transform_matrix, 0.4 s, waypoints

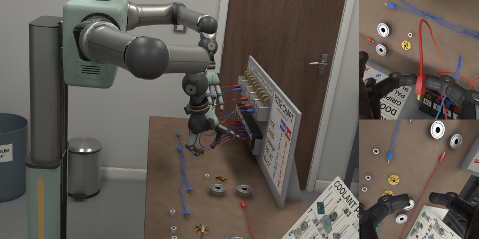R 432 -251 240, 28 14 -95, 82 49 31, 26, tips 0 -23 129, 23 101 131, 0 21 130, -23 103 129. L 468 138 256, 9 -25 -96, -28 92 -26, 8, tips 0 16 128, 23 -81 144, 0 -10 129, -23 -77 145. Base. Camera 243 -1570 818, 7 94 -34, 100 -4 9
right matrix: -0.507 0.817 0.275 0.432 0.862 0.486 0.144 -0.251 -0.016 0.310 -0.950 0.240; gripper: 0.026; thumb: 0.000 -0.023 0.129; index: 0.023 0.101 0.131; middle: 0.000 0.021 0.130; ring: -0.023 0.103 0.129
left matrix: -0.957 -0.277 0.088 0.468 -0.291 0.924 -0.250 0.138 -0.012 -0.264 -0.964 0.256; gripper: 0.008; thumb: 0.000 0.016 0.128; index: 0.023 -0.081 0.144; middle: 0.000 -0.010 0.129; ring: -0.023 -0.077 0.145
base: 0.000 0.000 0.000

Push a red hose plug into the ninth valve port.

right matrix: -0.507 0.817 0.276 0.433 0.862 0.486 0.145 -0.251 -0.016 0.311 -0.950 0.240; index: 0.023 0.103 0.129; middle: 0.000 0.020 0.130
left matrix: -0.999 -0.030 0.013 0.546 -0.030 0.999 0.028 0.166 -0.014 0.028 -1.000 0.252; gripper: 0.000; thumb: 0.000 -0.001 0.116; index: 0.023 -0.078 0.145; middle: 0.000 0.013 0.115
